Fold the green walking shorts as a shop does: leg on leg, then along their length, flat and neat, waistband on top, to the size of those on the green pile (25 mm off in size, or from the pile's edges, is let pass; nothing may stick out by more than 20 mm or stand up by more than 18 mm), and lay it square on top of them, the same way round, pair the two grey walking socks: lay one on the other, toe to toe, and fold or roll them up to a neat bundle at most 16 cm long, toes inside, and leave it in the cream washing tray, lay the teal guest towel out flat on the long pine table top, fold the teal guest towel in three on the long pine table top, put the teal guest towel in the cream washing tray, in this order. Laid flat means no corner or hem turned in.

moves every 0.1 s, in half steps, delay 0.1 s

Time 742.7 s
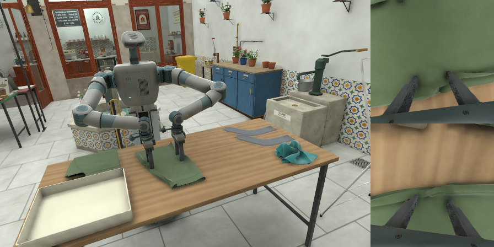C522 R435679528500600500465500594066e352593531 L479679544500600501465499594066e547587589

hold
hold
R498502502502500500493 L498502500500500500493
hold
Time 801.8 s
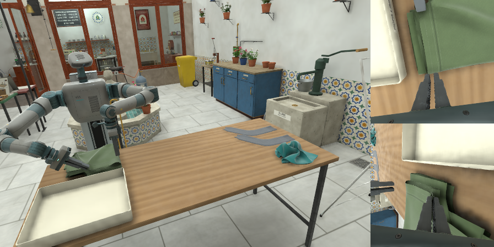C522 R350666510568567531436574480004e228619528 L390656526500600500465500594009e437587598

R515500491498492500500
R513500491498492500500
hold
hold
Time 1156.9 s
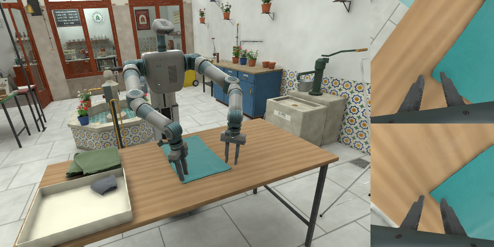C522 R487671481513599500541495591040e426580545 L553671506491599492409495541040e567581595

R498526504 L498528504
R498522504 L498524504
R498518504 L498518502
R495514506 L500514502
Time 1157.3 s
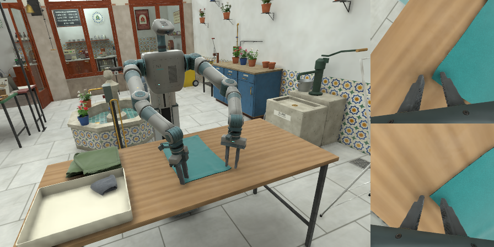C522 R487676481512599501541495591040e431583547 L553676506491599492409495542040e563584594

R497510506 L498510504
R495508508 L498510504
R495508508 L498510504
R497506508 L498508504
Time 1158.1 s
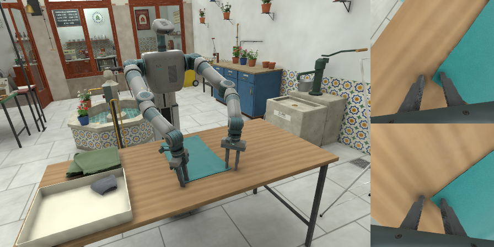C522 R487679480512599500541495591040e437585550 L553679506491599492409495541040e560586593

R497502508
R497502508500500500496 L498504504500500500496
R497502510
R497502512500500500496 L495504506500500500494
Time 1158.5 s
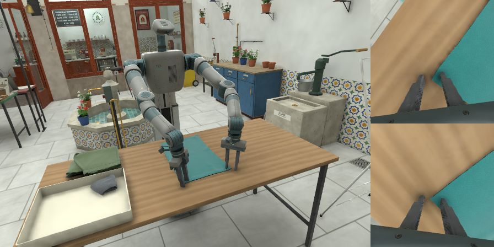C522 R487679480512599500541495591040e438585550 L553679506491599492409495541040e560586593

R499504512 L495502506
R499502512500500500496 L493502505500500498496
L493502507
R499502512498500500496 L493502505500500500497
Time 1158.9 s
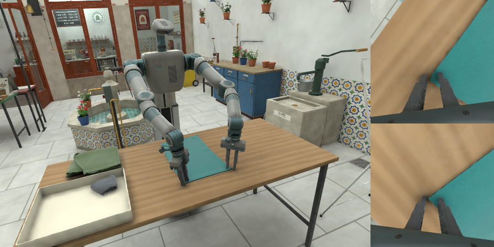C522 R488679481512599501541494591029e437585550 L552679506491599493409494541028e560586593

R499502514 L493502507
R499502514498500500496 L493504507500500500495
R499502514500500500500 L493502507
R499504512500500500496 L493504507500500498497
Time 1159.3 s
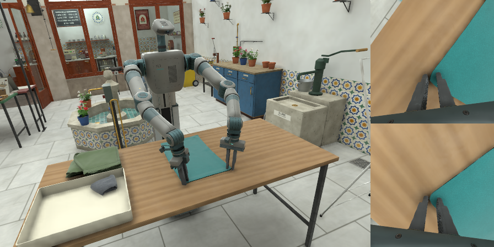C522 R488679482512599500541495591021e433585548 L551679507490599493409494542020e561586593

R499502512 L493502507
R499504512500500500497 L493502505500500500496
R499502512 L493502507
R499504512500500500496 L493504505500500500497
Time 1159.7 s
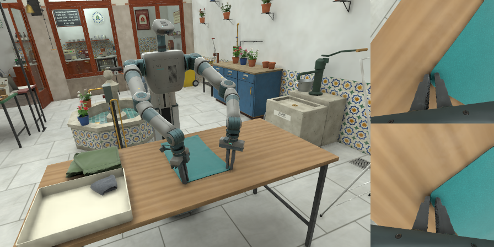C522 R488679483512599500541495591014e432585548 L550679507491599493409495541013e561586594

R501502512 L493502507
R499502512500500500497 L493502507500500500497
R499502512 L493502507e494496495
R499504512500500500505 L495504506500500500504e492498497
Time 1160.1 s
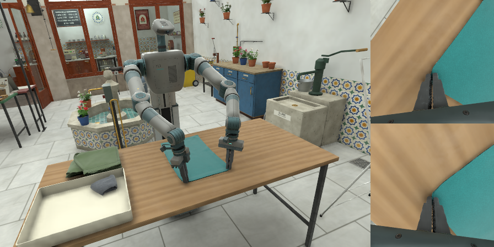C522 R489679484512599500541495591004e431585547 L549679508491599493409495541004e562586594

L495502506
L495504506500500500497
hold
R497502508500500500495
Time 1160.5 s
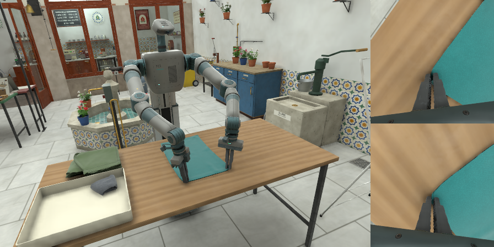C522 R489679484512599500541495591007e429585547 L549679508491599493409495541003e563585594

hold
R497504506
L499504506500500500490
hold
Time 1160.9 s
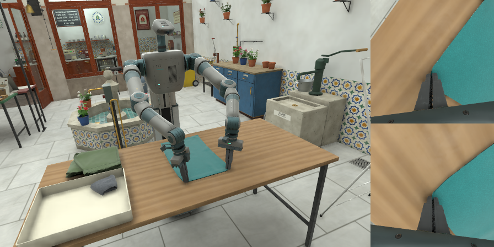C522 R489679484512599500541495591003e429585547 L549679508491599493409495542003e563585594

hold
L500504504
hold
hold
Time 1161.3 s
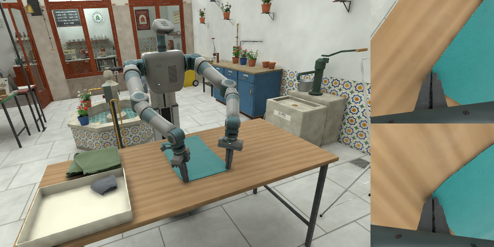C522 R489679484512599500541495591003e429585547 L549679508491599492409495542003e563585594

hold
R497496506500500496500 L499496506498500500500
R497488506499498494500 L499490506494500503500
R497482506497498490500 L499482506492502505500
R497476506497498488500 L497476506490502505500
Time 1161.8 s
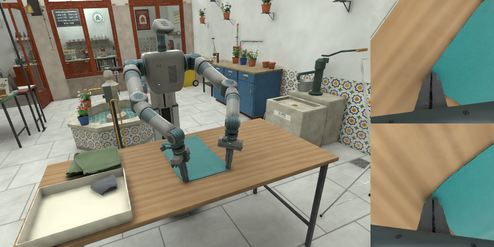C522 R489679485513599500541495591003e427585546 L549679508490599491409495542003e564585595

R497472506495498488500 L497472506490502505500
R497470506495498488500 L495470506487502507500
R495464510493494483500 L495466510483504509500
R492458517492492477500 L495460516479508512500
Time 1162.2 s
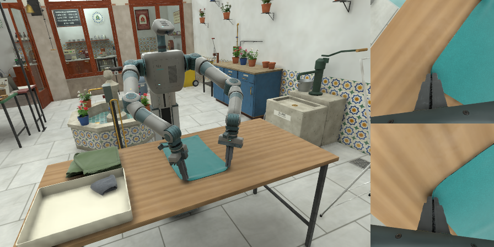C522 R489675485519598497539495592003e417583544 L549675508487598486410495543003e572584599

R490452521490488473500 L492452521475510514500
R490448525491488471500 L490448525473512514500
R490448527491488469500 L488446525473512514500
R490450525491488471500 L490450523473512514500e559496557
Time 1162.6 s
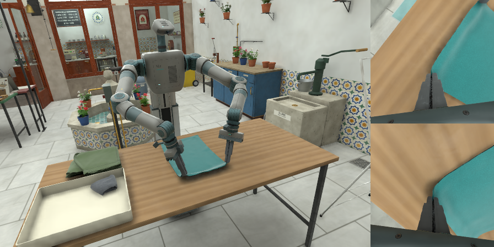C522 R488669487531595494534495594003e401582542 L548669511481595475412495547003e583583608

R492462519492492479500 L492462517481510510500e538498542
R495478512495494488500 L495478512489506507500e520498522
hold
hold
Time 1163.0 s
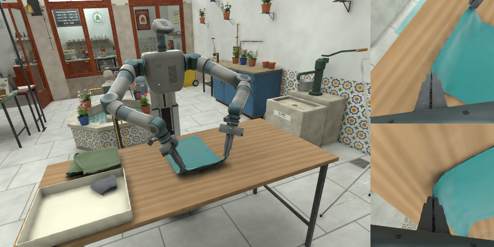C522 R487662490543590491529496596003e389582543 L547662514474590465415496553002e592583616

hold
hold
L500496502
R497494506498498498500 L499494506496502500500
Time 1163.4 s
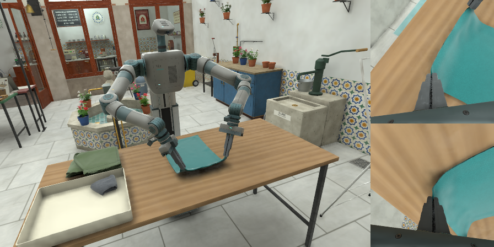C522 R487662490544589491528496596003e388582543 L546663514473590465415495553002e592582616

R493484513495492492500 L495484514490508501500
R488474525491486485500 L490476525484514505500
R483468533488482481500 L487468533477520506500
R483464537486480479500 L485464537475522508500
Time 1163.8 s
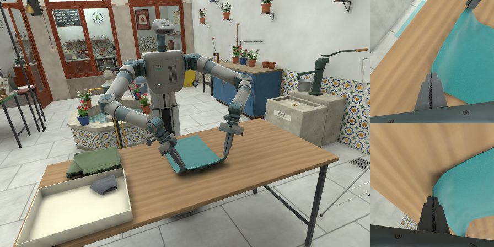C522 R486661491547588490526497597003e384582543 L546661515471588462417497556002e594582619

R483464537486478477500 L485464537473522508500
R483462537486478477500 L487464537473522508500
R483466537486478477500 L487464537473522508500
R483466539486478479500 L485466539475522508500
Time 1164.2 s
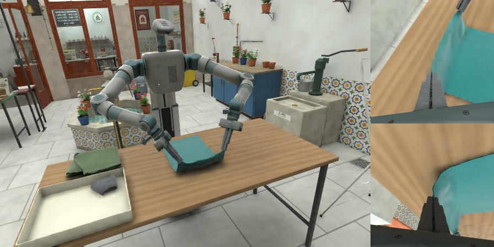C522 R483656497558581490514502599003e372584547 L544656520463581454424502565002e601584629

R482470543483476482500 L482470543476524504500
R482476549483474484500 L480478546478524500500
R480480548481474486500 L480480548478526498500
R477484550483474488500 L477484550478526496500
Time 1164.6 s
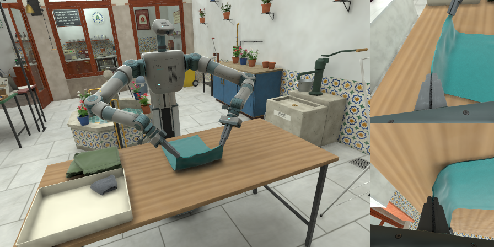C522 R481651503567574491503510599003e362585551 L542651527456573449432510573002e605585638

R479484550481474488500 L477484552478528496500
R479484552481472490500 L477484552478526494500
R479484552481472490500e460502523 L477484552478526496500e515498537
R479486552481472490500e464502521 L477486550480526494500
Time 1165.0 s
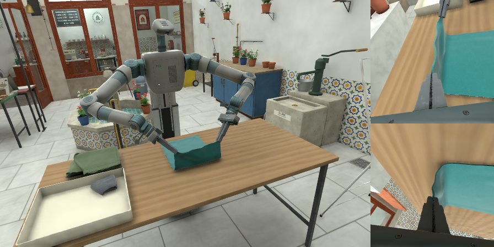C522 R477649511572569493490520597003e354586555 L538649534450569447444520580002e608585645

R477496552480474494500 L477494550481526490500
R479504550478474498500 L479502550483526486500
R479508550478476500500 L477508550483526484500
R479510550478476502500 L480510548483526484500
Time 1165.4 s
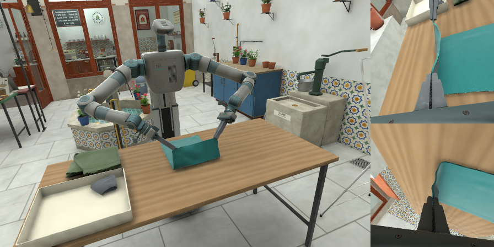C522 R474648519576565497477531592003e348586558 L535648542446565447456532584002e611585651

R479510550478476502500 L480512548483524484500
R479510550476476502500 L480512548483524482500
R480510548476474502500 L480512548483524482500
R480514548476476504500 L480512548484524480500
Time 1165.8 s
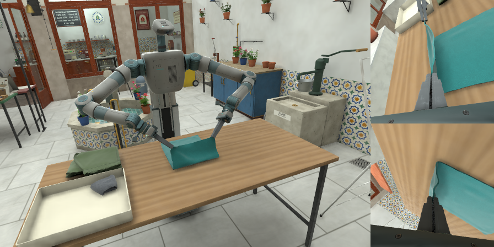C522 R471649526575566498465542584003e344587561 L532650549444565449471542586002e612585655

R482518545475478506500 L480518544486522479500
R484524543475482508500 L482522541486520477500
R485528539473482510500 L483528539488518475500
R485530537473484512500 L485528537486516473500
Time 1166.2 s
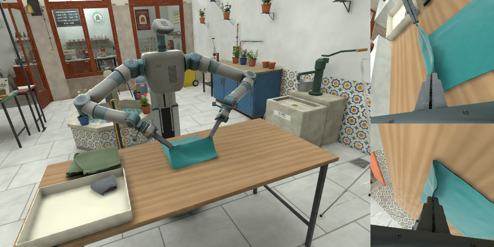C522 R468652532574567499455551574003e341587563 L529652556445567450485551585002e613585658

R485528537473484512500 L485530537486514473500
R485528537473484514500 L485528537486516473500
R485528537473484514500 L485528535488516473500
R485530535473486514500 L485530535488514473500
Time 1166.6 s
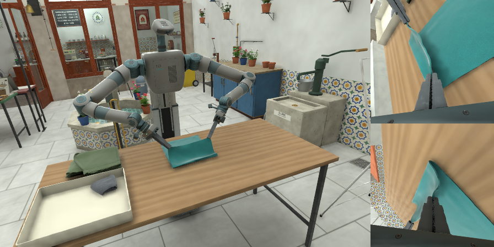C522 R466657539570572494445558560003e339588565 L527657562452571450502559581002e612588660

R487530531473488512500 L487530529488510473500
R490532527475492512500 L490532525490508473500
R492530521477494512500 L490530521490506475500
R492530519477496512500 L492530519492504475500
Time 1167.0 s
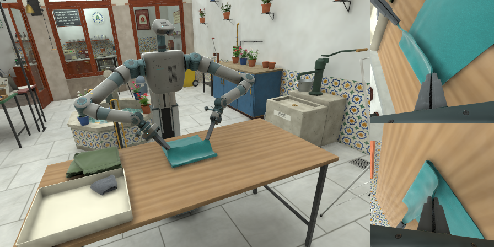C522 R464662543565575488437562547003e339591567 L525662567459575448516562577002e611592661

R492530517477496512500 L492530517490502475500
R492528517477498512500e509528509 L492530517490502475500
R492530519477498512500 L492528519490504475500
R492528517479498512500 L492528517492504477500
